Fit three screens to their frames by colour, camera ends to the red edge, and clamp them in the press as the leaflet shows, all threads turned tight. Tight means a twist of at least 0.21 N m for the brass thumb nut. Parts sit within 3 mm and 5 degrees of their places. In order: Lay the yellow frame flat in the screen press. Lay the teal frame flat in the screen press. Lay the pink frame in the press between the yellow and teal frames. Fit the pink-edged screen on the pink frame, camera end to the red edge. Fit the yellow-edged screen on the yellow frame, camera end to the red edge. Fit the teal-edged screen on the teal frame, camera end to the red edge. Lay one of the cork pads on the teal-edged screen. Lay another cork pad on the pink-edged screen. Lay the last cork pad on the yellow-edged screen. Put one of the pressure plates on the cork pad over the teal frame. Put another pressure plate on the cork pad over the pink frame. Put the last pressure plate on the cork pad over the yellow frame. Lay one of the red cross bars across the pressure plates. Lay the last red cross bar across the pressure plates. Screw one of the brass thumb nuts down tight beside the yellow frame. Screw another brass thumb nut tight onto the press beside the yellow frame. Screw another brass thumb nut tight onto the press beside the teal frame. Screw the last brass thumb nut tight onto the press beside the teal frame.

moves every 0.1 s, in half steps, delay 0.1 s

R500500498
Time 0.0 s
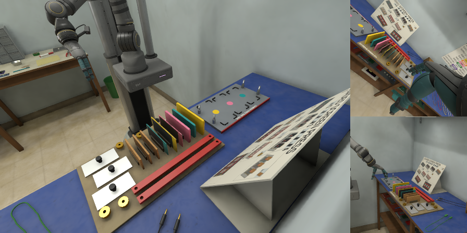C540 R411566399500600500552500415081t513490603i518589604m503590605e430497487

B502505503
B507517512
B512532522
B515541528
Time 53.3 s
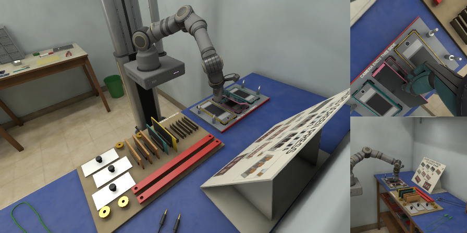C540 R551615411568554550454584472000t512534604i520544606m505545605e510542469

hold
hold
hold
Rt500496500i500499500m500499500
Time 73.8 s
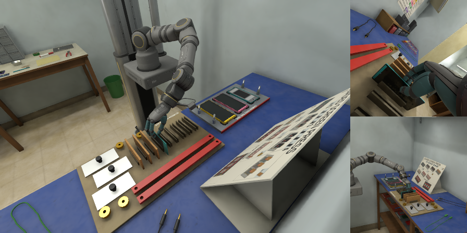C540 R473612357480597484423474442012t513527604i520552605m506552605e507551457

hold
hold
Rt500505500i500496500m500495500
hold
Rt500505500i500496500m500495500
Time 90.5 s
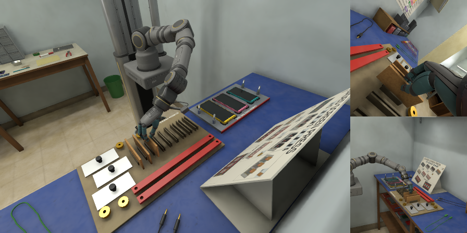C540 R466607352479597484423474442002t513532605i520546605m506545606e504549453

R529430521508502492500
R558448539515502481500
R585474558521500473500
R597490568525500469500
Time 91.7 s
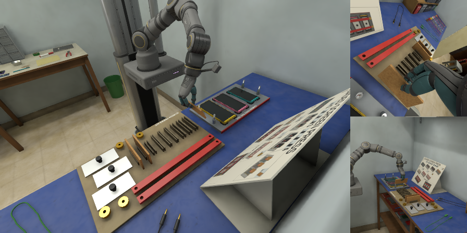C540 R512598385527594521425534444002t513531605i520546605m506545606e501527467

R603506571526502465500e505496516
R605506573526500465500e509502516
R605508573526500465500e509504516
R605508573526500465500e515510515
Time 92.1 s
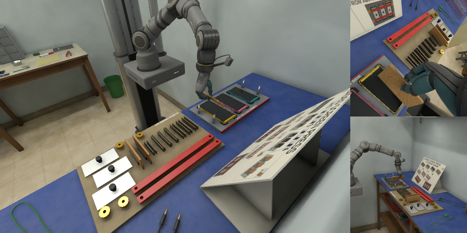C540 R531599398545582534434557451002t513531605i520546605m506545606e503527470

R603508571526500465500e515512515
R603508573526500465500e517516515
R603508573526500465500e517518515
R605512571525502467500e519524515
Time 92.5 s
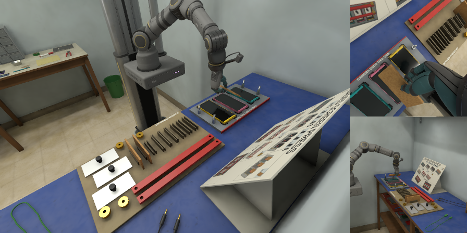C540 R550600412561565546448576461002t513531605i520546605m506545606e505529473

R599522568523502471500e523530515
R591536562519500475500e523534511
R572548551513500483500e525542513
R554554538508500490500e523542513
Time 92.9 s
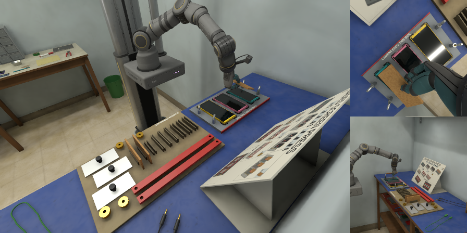C540 R567604423569549552460587471002t513531605i520546605m506545606e509535475

R535546524
R521532513
R510520508
R504512504
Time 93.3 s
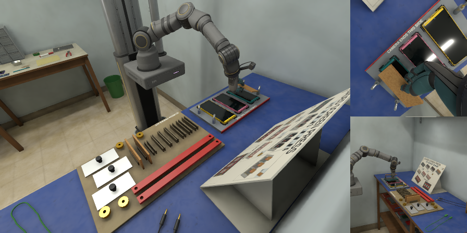C540 R572611426570548553461588472002t513531605i520546605m506545606e512540476

R502506502
Rt501511496m499493496
hold
hold
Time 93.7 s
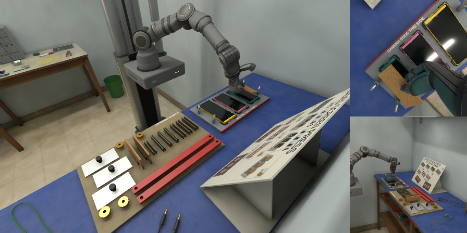C540 R572612427570548553461588472002t513531605i520546605m506545605e512540476

hold
R494508496494498500500
R492518492488494501500
R490526492486492501500
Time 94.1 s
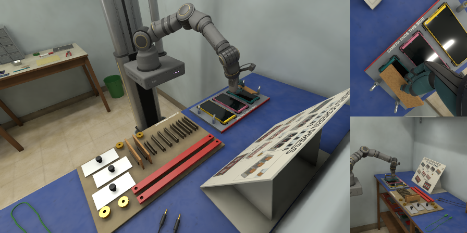C540 R572613426570549552462587469002t514531605i520546605m506544605e512540477

R492524492490494500500
R496518496494496500500
R498514498496498502500
R500508500492500508500
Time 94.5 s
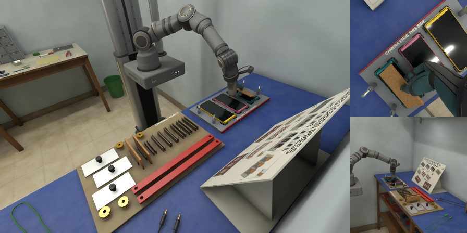C540 R571617426568552552462585464002t514531605i520546605m506544605e513542478

R500502500489500515500
R502496500483500523500
R502496500481500525500
R500498500483500525500
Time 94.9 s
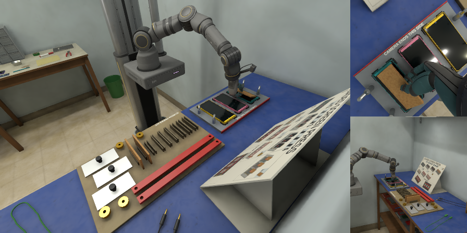C540 R571618426561564547453577457002t514531605i520546605m506545605e514543481

R500498500487500519500
R500498500491500512500
hold
hold
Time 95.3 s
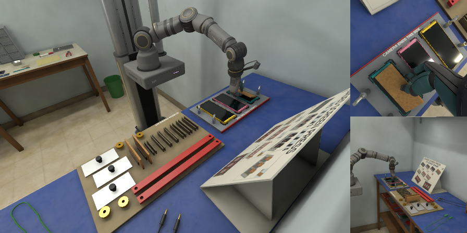C540 R571618426555572542447569452002t514531604i520546605m507545606e515545483

hold
Rt500495500i500499500m500499500
Rt499491501i500499500m500499500
Rt500490502i500499500m500499500
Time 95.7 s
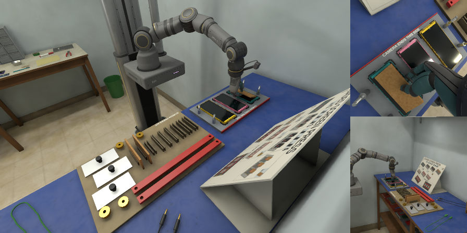C540 R571618426555572542446569452006t513528605i520546606m507545606e515545483

Rt501490501
Rt500490501i500501500m500501500
Rt499493500
Rt498493500
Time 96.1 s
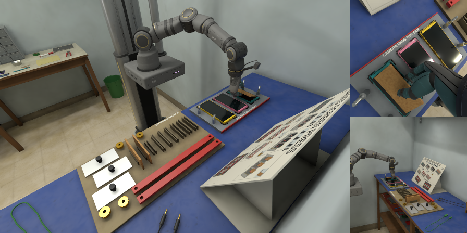C540 R571618426555572542446569452017t513516606i520546605m507545606e515545483

Rt498494499
Rt498494499
Rt498494499
Rt498494499
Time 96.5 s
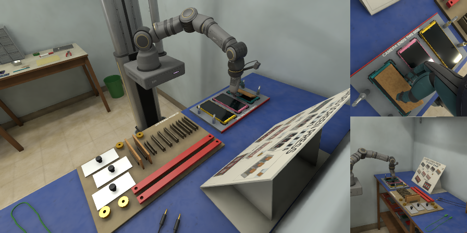C540 R571618426555572542446569452024t511510605i520547605m507546606e515545483

hold
Rt500498500
hold
R498500500491500512500
R500502500481500525500
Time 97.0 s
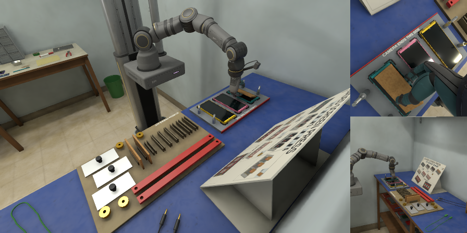C540 R571618426555572542446569452028t510506605i520547605m507546606e515546484

R500502502474500535500e509524514
R500502500472500537500
R500502500472500539500e504524498
R500504500474500535500
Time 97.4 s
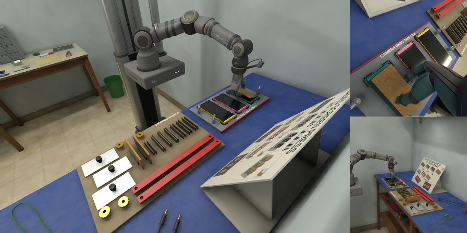C540 R570619425539587530434549443028t510506605i520547605m507546606e516550486

R498502498477502523500
R494500496482500507500e503498516
R490498496488500497500
R488498495492500494500
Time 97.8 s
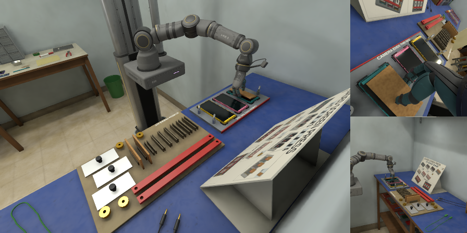C540 R570620425527594518429532437028t510506605i520547605m507546606e517551487

R490500494496500496500
R492500494
hold
hold
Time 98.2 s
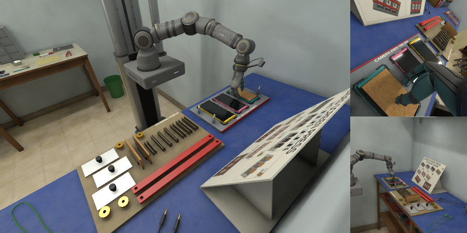C540 R568620424529594515430532437028t510506605i520547605m507546606e516550489

R498498498
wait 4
R504500502
R508500506
R508500508
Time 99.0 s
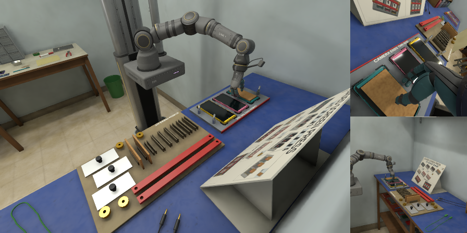C540 R568620424529594515430532437028t510506605i520547605m507546606e517550489

R506500506
hold
hold
hold
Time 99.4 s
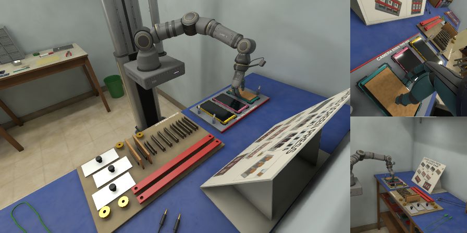C540 R570620425529594515430532437028t510506605i520547605m507546606e517551489

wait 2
R496472496t502506500i500506500m499507500
R490442492t502512500e494466498
R477410483500500502500t502514500e488450499
R463402472498500504500e484446501
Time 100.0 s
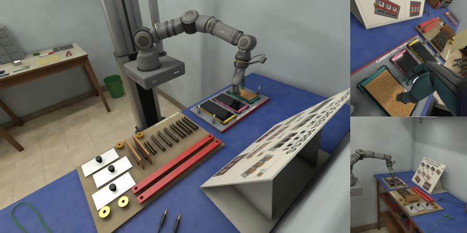C540 R568612424529594515430532437024t512515605i520552605m506552606e516546489

R436422453494502508500t500510500e486456501
R411454438493502512500t500506499i500499500m500499499
R395482427491502516500t500505500i500501500m500500499
R388492423489502517500m500501500
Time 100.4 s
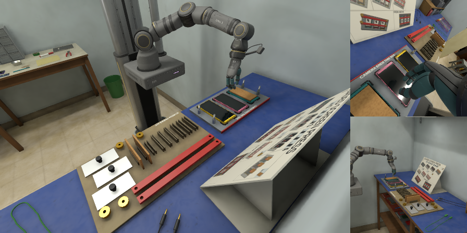C540 R555602415524596512427525436015t513524605i520552605m506552605e513539489

R388496421489504517500t500502500i500501500
R388496423489504517500
R388496421491504518500
R388496423489502519500
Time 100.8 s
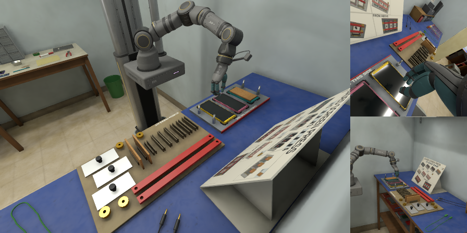C540 R535601401514599505424514436015t513526605i520553605m506553605e513539487

R388496421489502519500
R390496423489502517500
R390498423491502516500
R390496423489504517500
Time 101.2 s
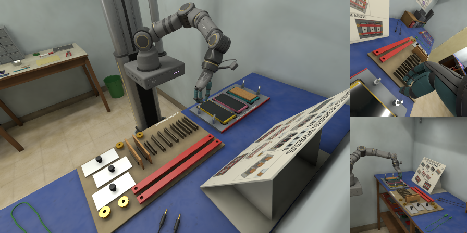C540 R516601387504600499423502437015t513526605i520553605m506553605e513540481

R388496421489504517500e494510450
R388496421489502517500e492512448
R388498423489502517500e490514444
R390498423489502517500e487520442
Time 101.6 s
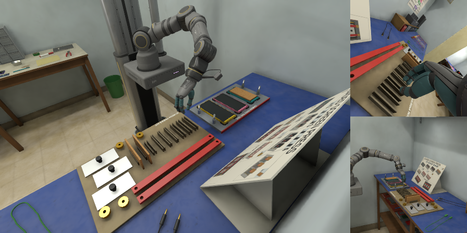C540 R496600373494600493422491438015t513526605i520553605m506553605e512542472

R390496423489502517500e483522439
R390498423489502517500e479526435
R390504423491502514500
R393514425491502512500
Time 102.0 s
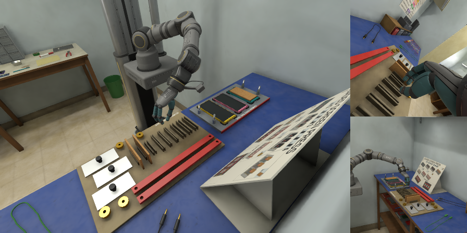C540 R477600360484598487422479440015t513526605i520553605m506553605e508546461

R407522432494502508500
R423528443496500506500
R448524460
R465518474
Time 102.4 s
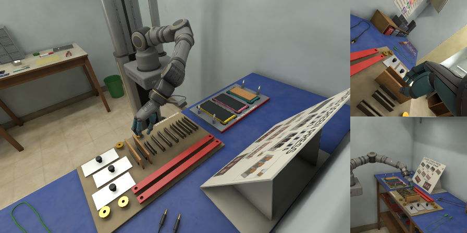C540 R462604349479597485423475441015t513526605i520553605m506553605e502551450

R481510487
R490506492
R496502496
hold
